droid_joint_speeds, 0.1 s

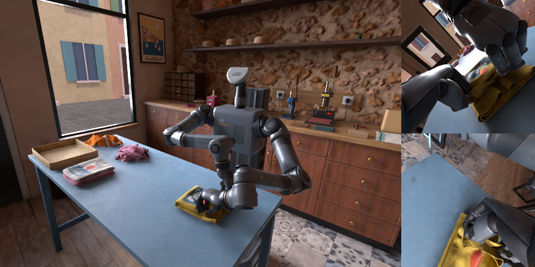R joints 73 18 -66 100 72 -81 7, 435 159 44, 0 -34 -94, 9 94 -34, 0, tips 16 40 123, 24 56 125, 6 58 124, -14 58 122. L joints 34 43 -14 91 105 -89 -65, 561 160 43, 0 -35 -94, 13 93 -34, 2, tips 17 -39 122, 24 -55 125, 6 -58 124, -14 -58 122. Torso joints 536. Base. Camera 1111 549 562, -75 -59 -30, -62 78 2

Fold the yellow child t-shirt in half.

[-0.09, 0.21, -0.02, 0.21, -0.02, 0.40, 0.01, 0.61, 0.006, -0.034, -0.012, 0.004, 0.078, -0.008, 0.000, 0.000, 0.000, 0.000, 0.000, 0.000, 0.09, 0.09, -0.16, 0.13, -0.21, -0.04, 0.18, 0.61, 0.004, 0.028, -0.006, 0.003, -0.025, -0.010, 0.000, 0.000, 0.000, 0.001, 0.020, -0.012, 0.011, 0.000, 0.000, 0.00]
